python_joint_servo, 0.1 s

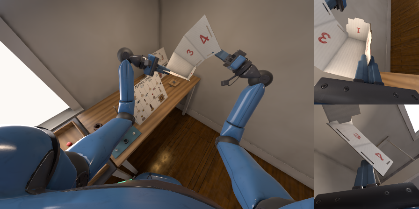R joints 15 40 106 88 -70 -3, 637 -151 596, 46 85 27, -80 27 53, 0. L joints 4 45 104 67 -105 78, 613 52 477, 25 -88 -41, -44 28 -86, 5. Torso joints 685. Base. Camera 106 13 806, 62 12 -77, 18 -98 0
right.servo_j([0.266, 0.698, 1.843, 1.540, -1.217, -0.044])
right.gripper.move(0.000)
left.servo_j([0.069, 0.783, 1.809, 1.176, -1.828, 1.365])
left.gripper.move(0.005)
torso.move(0.685)
base.move(0.000, 0.000, 0.000)

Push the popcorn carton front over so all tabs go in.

right.servo_j([0.257, 0.668, 1.956, 1.504, -1.308, 0.030])
left.servo_j([0.068, 0.784, 1.810, 1.171, -1.830, 1.368])
left.gripper.move(0.000)
